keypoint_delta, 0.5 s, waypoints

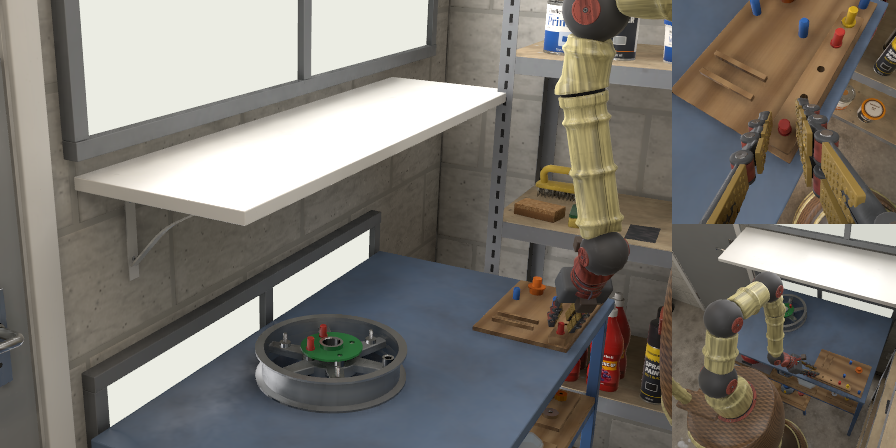R 465 759 1665, -3 76 65, 100 1 4, 25. Base. Camera 819, 1 32 95, 100 -2 0

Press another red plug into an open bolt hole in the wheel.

R500503500520500501482500500 B500501500
